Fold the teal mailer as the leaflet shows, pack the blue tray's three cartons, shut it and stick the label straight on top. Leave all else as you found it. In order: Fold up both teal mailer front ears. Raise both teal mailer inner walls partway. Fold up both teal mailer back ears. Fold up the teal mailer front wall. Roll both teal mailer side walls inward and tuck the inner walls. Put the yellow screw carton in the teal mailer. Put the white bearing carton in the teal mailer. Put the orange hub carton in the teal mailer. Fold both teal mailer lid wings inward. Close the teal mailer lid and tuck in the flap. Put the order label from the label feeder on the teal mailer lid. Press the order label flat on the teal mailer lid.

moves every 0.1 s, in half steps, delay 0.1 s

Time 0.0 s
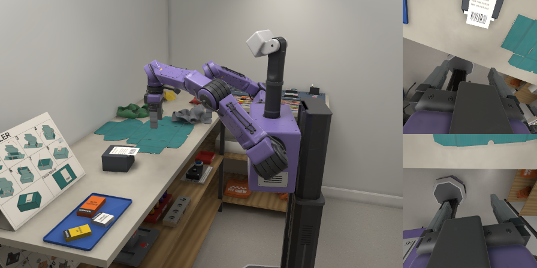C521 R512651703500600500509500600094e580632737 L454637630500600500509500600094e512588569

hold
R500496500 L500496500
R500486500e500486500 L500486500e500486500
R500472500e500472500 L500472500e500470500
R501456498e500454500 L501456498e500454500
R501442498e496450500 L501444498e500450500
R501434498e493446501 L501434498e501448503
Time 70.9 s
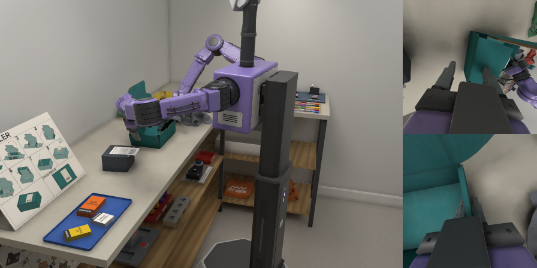C521 R445686745450584521529493595016e519576760 L431667680515582555522443579065e451605575

L513516559
L507512542500500500497
L504508528
L504510523498500499494e494506515
L502518520490500503500e489502526
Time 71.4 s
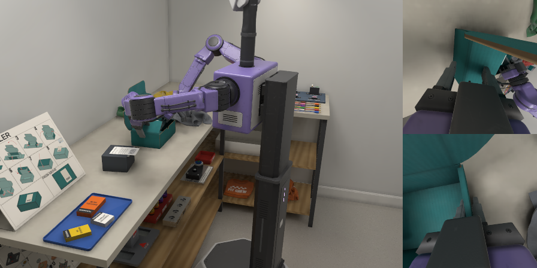C521 R445686745451584521529493595016e519576760 L434669691515582555522443579056e447605583

L501528518481500505500e486500540
L499530513471500508500
L499524508467500508497
L498520506461500510500
L495518502462500515493
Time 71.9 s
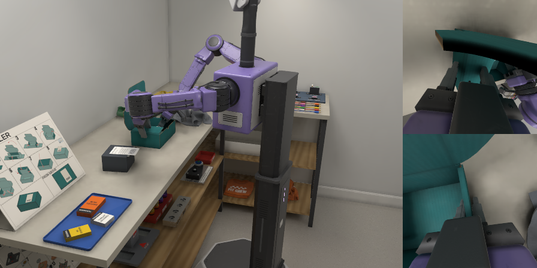C521 R445686745451584521529493595016e519576760 L434673693511591540524458588053e444602593

L490520503463496532500e489466563
L483524499469492554495e494466558
L478532502479492567500e496474552
L476542501487492568497e497490550
L477542499494494562500
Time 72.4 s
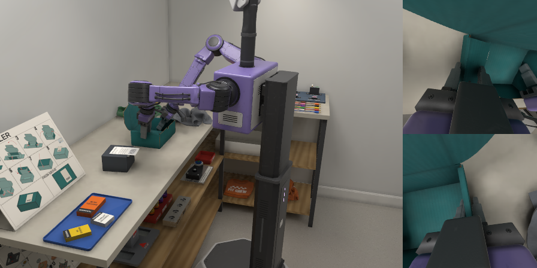C521 R445686745451584521529493595016e519576760 L432677693478596518528489595039e443596606

L480538496493494555492
L483524489490496541500
L485516483486494524486
L488510482487496512500
L491510490490496504490
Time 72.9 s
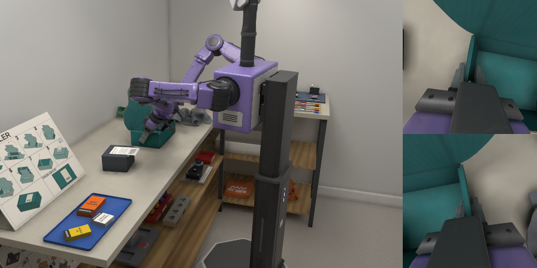C521 R445686745451584521529493595016e519576760 L429683691447584511526504596021e442596614

L492508494492496503490
L493508497493496501491
L493508497493496501491
L492506499493496501492
hold
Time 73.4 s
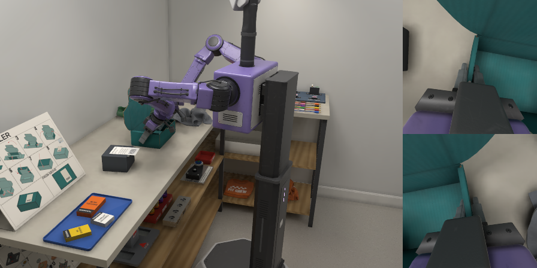C521 R445686745451584521529493595016e519576760 L429683690446584510526506596015e443596614

hold
L494506500
hold
hold
hold
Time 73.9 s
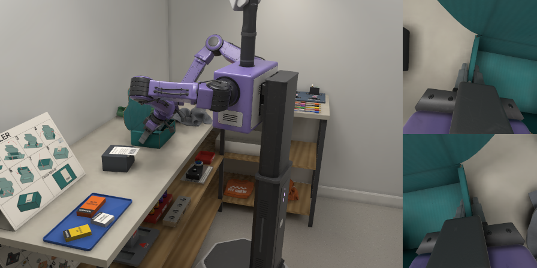C521 R445686745451584521529493595016e519576760 L429683690446584509526506596015e443596614

L494510500495496502507
L494514500
L494522500
L496528500497498501500
L496534500498498499507
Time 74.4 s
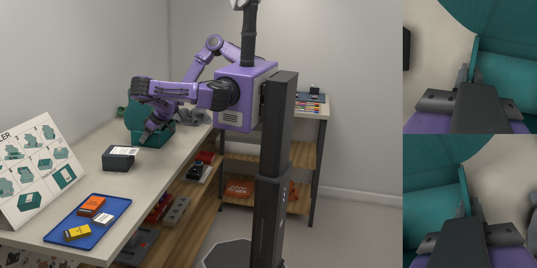C521 R445686745451584521529493595016e519576760 L429683690445583508525507596016e443596615

L496538500
L495534502496498498507
L493534501
L493532501497498503500
hold
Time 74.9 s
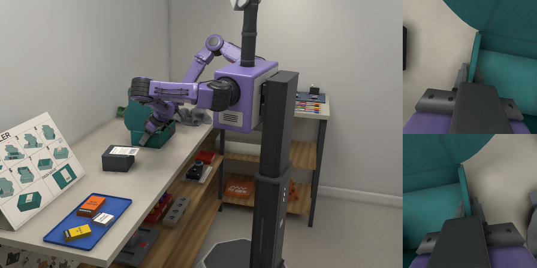C521 R445686745451584521529493595016e519576760 L429686690447585508525507597017e443597616

hold
hold
R492508503503500503490 L493514501498500504490e500512504
R492500503 L492502503e500506500
R491490496499498502500 L494492510504500502500
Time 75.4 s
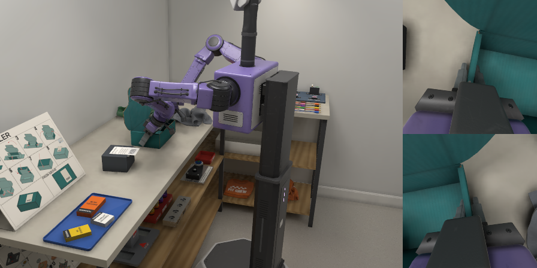C521 R445686745451584521529494595015e519576761 L429686690447585508525507597016e442598615

R490480492494498498511 L496480516504502495511
R497464490492498484500e504466484 L506466511499500480500
R507452494491502468500e512472498 L512454498490500466500
R510444497490502457500e520496521 L514446493486498455500
R515442500486502445500e518524535 L512440492483498446500
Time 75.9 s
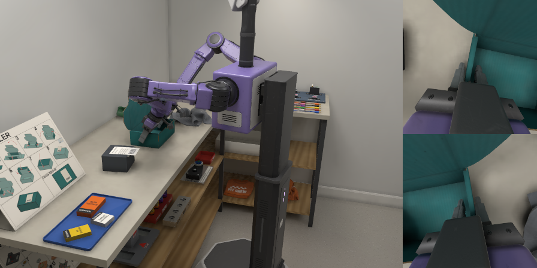C521 R445679744460590516529496596026e522572761 L429680691459591508526503596026e443594611

R521436502480502432500e498530516 L516434492480498433500
R522440498478500433500e481524494 L518438494482500434500
R513462490484498455500 L516462498488500454500
R505490489493498480474 L510490502496500479474
R501506492 L506508502
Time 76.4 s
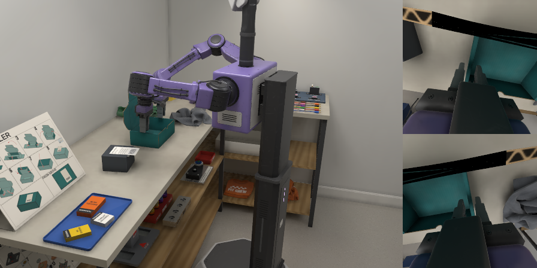C521 R448668744500600503527497596026e520576762 L433668690498600496527504596024e443591612

R502510501 L501512503
R501512503 L500514500
R499516502 L500514500
R498518499 L501518498
R501520498 L500520500
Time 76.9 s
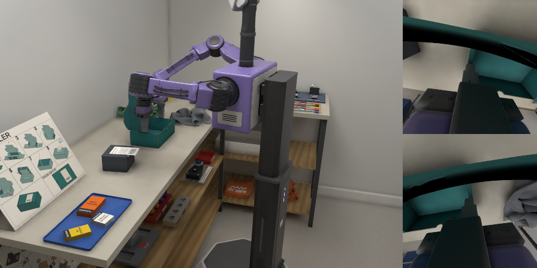C521 R448671743501600504527496596000e519577762 L433671691499600496527504596000e443592613

R501522498 L501526498
R500528500 L500532500e498520499
R502534501 L501538498
R502536501 L499540497
hold
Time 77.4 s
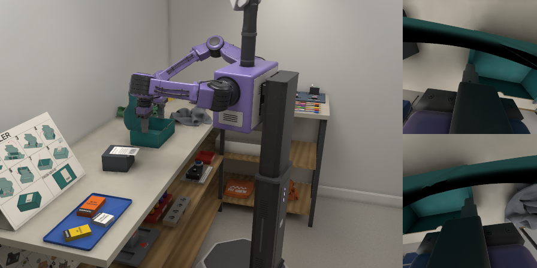C521 R448671743499600504527496596000e519578761 L433671691498600497527503596000e443593613

hold
R502536501497500497500
hold
R502536501497500497510 L499538497
R498516504497502497508 L499520497
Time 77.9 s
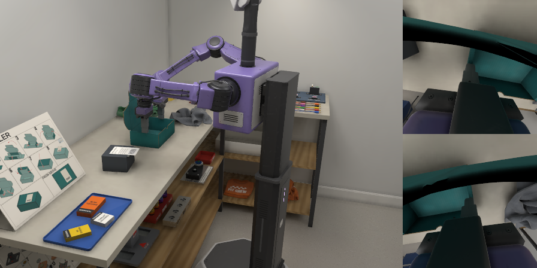C521 R448671743499600504527496596000e519578761 L433671691498600497527503596000e443593613

R495484511499502497508 L499494497497500497510
R495458524494496500500e522486520 L497480486498498499500
R496438535488484504509e535488536 L493472465499496502519e501484460
R506432544477466508500e553504561 L490474425501490503500e504488426
R514440555469448513507e567522575 L484482385499486502521e512494391
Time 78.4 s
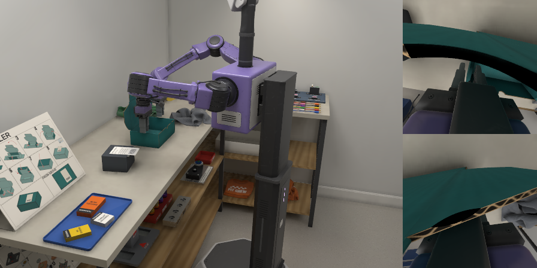C521 R447665747500600499522501597020e524576766 L432668687499600496526504597031e443590607

R515450569464432520500e577540581 L473490349498482504500e524498361
R515458575461422527503e574552573 L466496324498478504509e542506338
R513462568466422529500e560550555 L466498309498476506500e561516329
R511464552475430529500e541542536 L466498303498476506500e582530332
R503466529488440525500 L468498299498476506500
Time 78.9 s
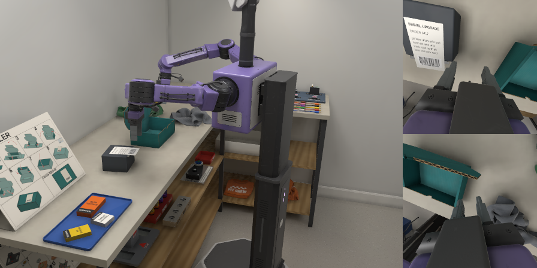C521 R450653762491595470468526591030e538586781 L426666652496600496510504599061e453592572

R492472514496450520500 L466502298498476506500
R483474504502456516500 L466502298498474504500
R478476500505460515500 L464502297498474506500
R476476496505462513500 L464504297498474506500
R474476496505464513500 L466506298498476506500
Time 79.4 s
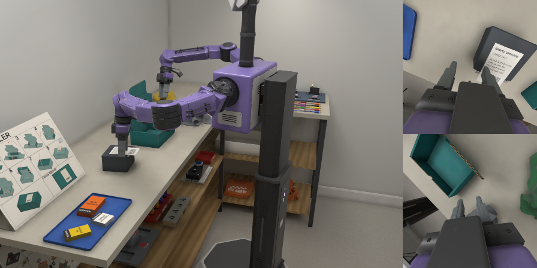C521 R448647764489593464434520572030e536588780 L418666608492600495491504600061e480605546

R470476494505464513500 L465512295498476506500
R467478495505466513500 L464520293498474506500
R466482493506468511500 L463528290498474506500
R466482493506470511500 L464532291498474506500
R466482493505472509500 L464534297500476506500
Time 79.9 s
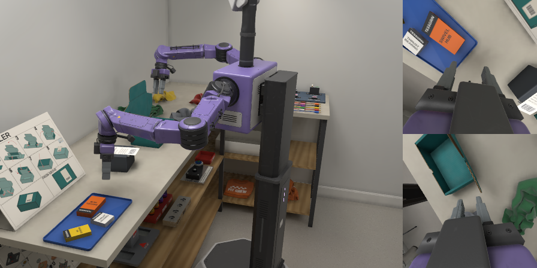C521 R441642763490593465415511552030e529588775 L410669564490599494473503596061e496614541

R468482493505472509500 L467536305499476508500
R470484494503476508500 L468534319499478508500
R474488496503478508500 L472534335500480506500
R477490497502482505500 L474528358500484506500
R482492497502484505500 L479522381498486506500
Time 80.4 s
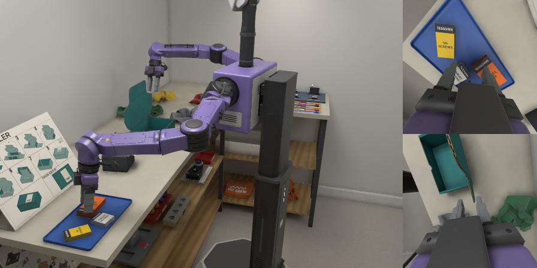C521 R434638762491594466406504535030e522588769 L404677524487599493457500590061e492613542

R488494497503488503500 L485512416496490505500
L491504453497494503500
hold
hold
hold
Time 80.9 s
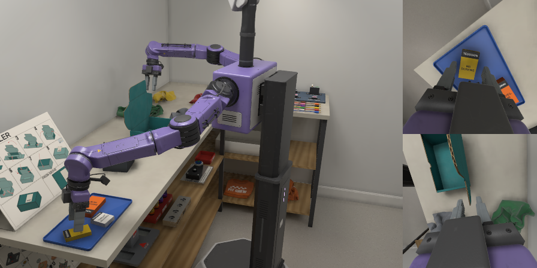C521 R432637761492594467404502528030e520588766 L401680510485599492452500588061e487611543

hold
L500500500
hold
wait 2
L503516499
L503532499
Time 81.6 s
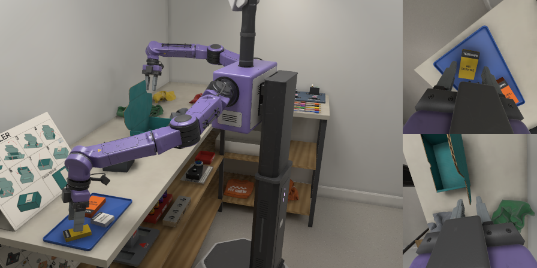C521 R432637761492594467404502529030e520588766 L401680510485598491452500588061e487611543

L505544498
R500498500 L503538499
L503526499
hold
hold
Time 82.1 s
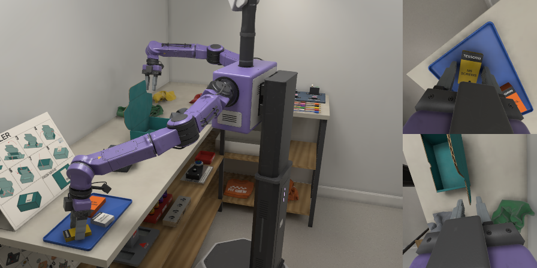C521 R432637761492594467404502529030e520588766 L402687509485598491452501588061e486611544

hold
L502498501500500500497
hold
L500500500500500500497
L500500500
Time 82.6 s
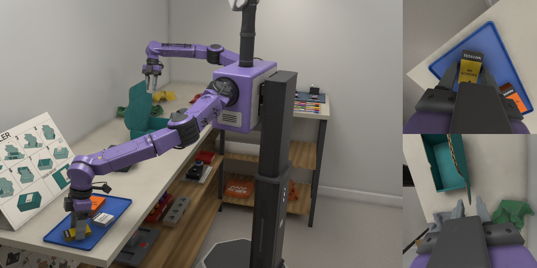C521 R432637761492594467404502529030e520588766 L402687509485598491452500588055e486611544

L500500500500500500497
hold
L500500500500500500497
hold
L500500500500500500497
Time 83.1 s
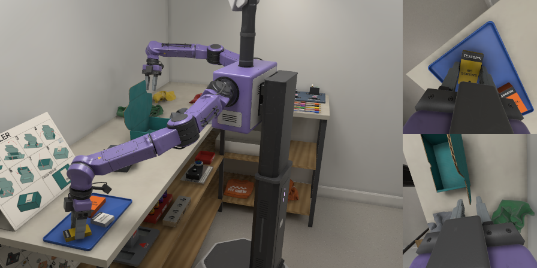C521 R432637761492594467404502529030e520588766 L402687509485598491452500588049e486611544

hold
L500500500500500500497
hold
L500498500500500500497
hold
hold
L502500501
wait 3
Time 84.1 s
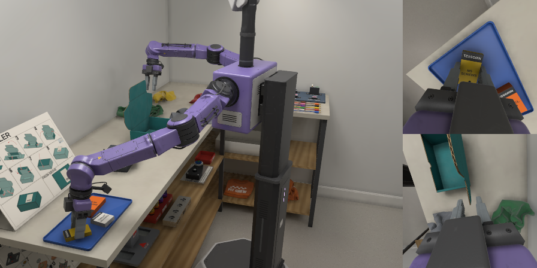C521 R432637761492594467404502529030e520588766 L402687509485598491452500588044e486611544

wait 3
L503498499
hold
L503498499
hold
hold
L504476517501506498500
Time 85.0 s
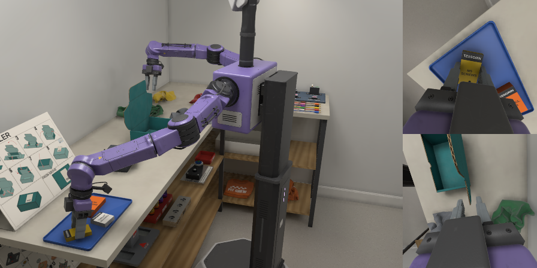C521 R432637761492594467404502529030e520588766 L402687509485598491452500588044e486611544

L508454533501512498500
L513442559501520498500
R502500501 L518446579500526496500e544520488
L521452606498536495500
L525456629499544493500
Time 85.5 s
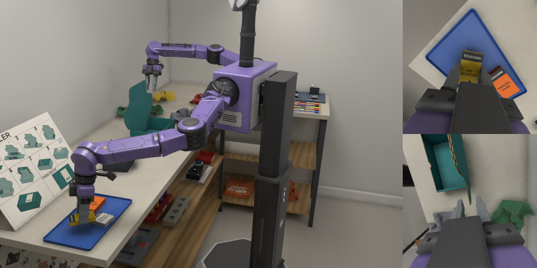C521 R432637761492594467404502529030e520588766 L405677522486599493466501594044e495615541

L531460651499552493500
L534462670499558491500
L538464682499562491500e510498497
L539468691502566490500e488494502
L539474695502566490500
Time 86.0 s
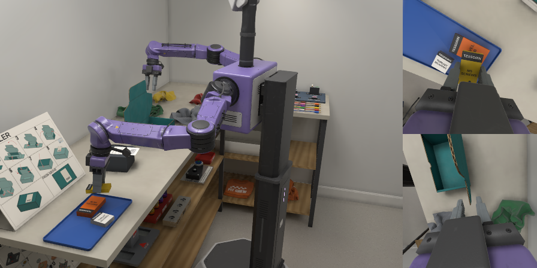C521 R432637761492594467404502529030e520588766 L412668559489599497509504600044e500615540

L540480698504568491500
L540486693503566493500
L538490686505566493500
L537494679504566495500
L538498677506566496500
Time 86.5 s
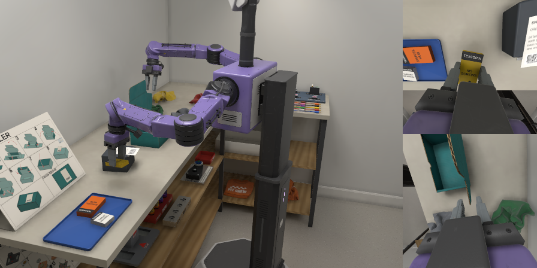C521 R432637761492594467404502529030e520588766 L420665600494600503556501583044e487608543

L537500679506570496500
L535502683506574496500
L536502686507576499500
L536502687509578499500
L536502686511576500500e399454621
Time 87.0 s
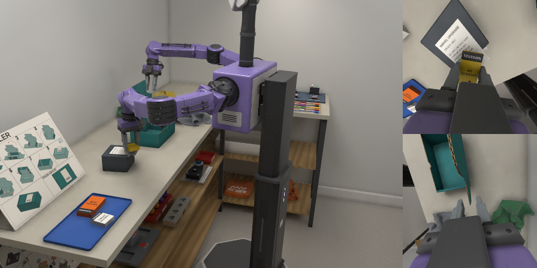C521 R432637761492594467404502529030e520588766 L428665640498600508591498541044e462595560

Re501508503 L537502684511576500500e410466636
L535504679510570502500e423480641
L535504672510566502500e438488641
L534502661509556504500e453500636
L532504649510548502500
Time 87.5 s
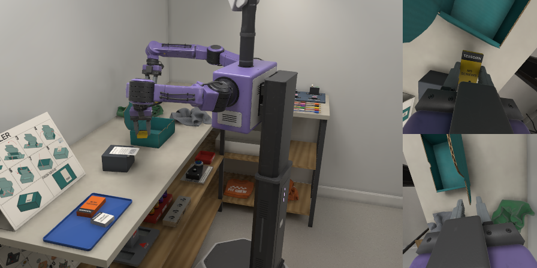C521 R432637761492594467404502529030e520589767 L435666678503599513599498490044e446590590

L531506631507536503500
L528514615506524500500
L526554595504514502500e492532594
L521596576e496554585
L513606547e498558558
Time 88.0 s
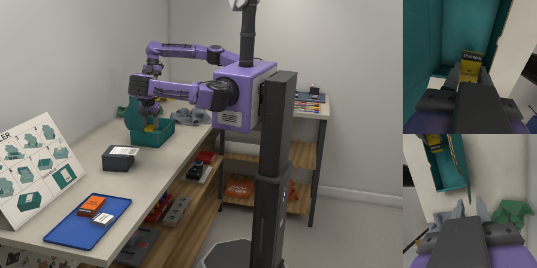C521 R432637761492594467404502529030e520589767 L441674702505599516596499472044e443595613

L506584522
L502556505
L503538499
L503522499
L500508500
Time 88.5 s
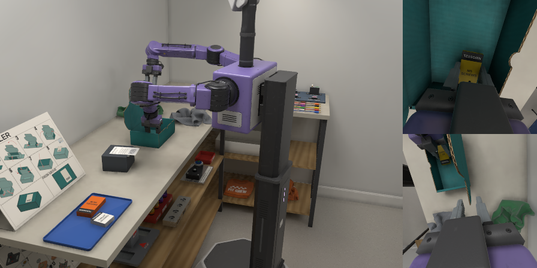C521 R432637761492594467404502529030e520589767 L442687705505599516596500472044e443601618

hold
hold
hold
L500500500500500500509
hold
hold
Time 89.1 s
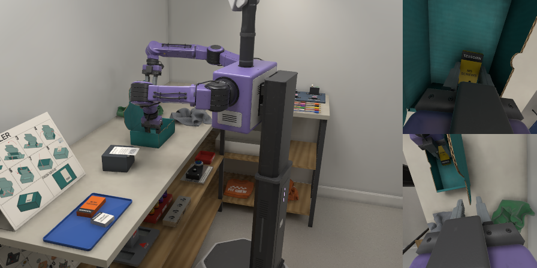C521 R432637761492594467404502529030e520589767 L442687705505599516596500472053e443602618

hold
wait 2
L502458501
L501416503e500462485
L502386505
L502396501500498500503
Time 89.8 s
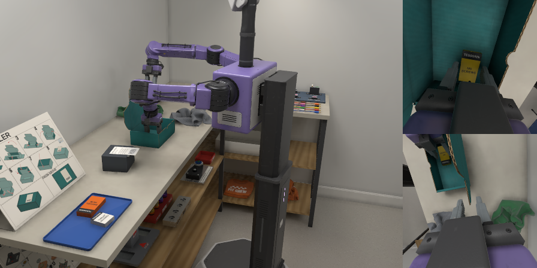C521 R432637761492594467404502529030e520589767 L442678705505598517596500472053e443596616

L499428482500494500500
L493462454498488499506
L487486410498480499500e503486415
L481494371497472501505e509494376
L477496335497464501500e525494344
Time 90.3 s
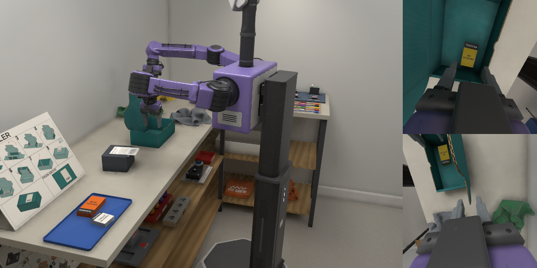C521 R432637762492594467404502529030e520589767 L441666696503599517598500480066e444590603

L474496314497458501503e545502326
L474496306496456500500e566514322
L474498304496454500500e589532325
L474502304497454501500e611554334
L473502301497454501500
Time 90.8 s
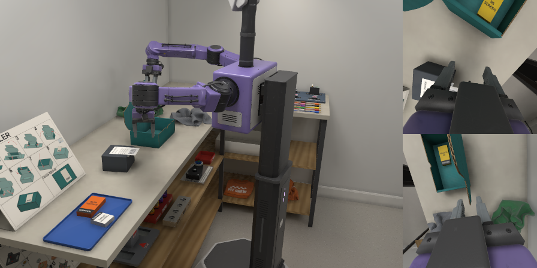C521 R432637761492594467404502529030e520589767 L435665655497599516599501512068e459594564

L472502294497452501500
L472502288499452502500
L473502290499452502500
L473504292499452502500
L471508300499452502500
